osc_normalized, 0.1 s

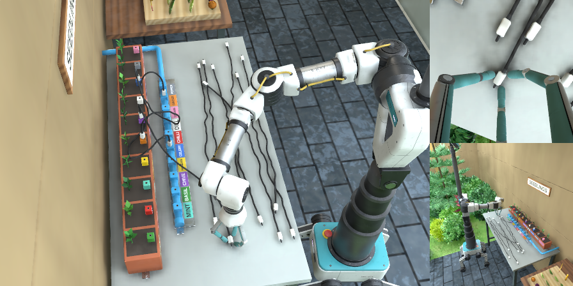R 518 188 817, -1 0 -100, -99 -16 1, 27, tips 0 -20 200, 17 10 200, -17 10 200. Base. Camera 576 955 2294, 0 -62 -78, -100 0 0

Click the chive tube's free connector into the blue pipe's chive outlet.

[0.001, 0.000, -0.009, 0.000, 0.000, 0.000, 0.69, 0.000, 0.000, 0.000, 0.000, 0.000, 0.000, 0.000, 0.000, 0.000, 0.000, 0.000, 0.000]
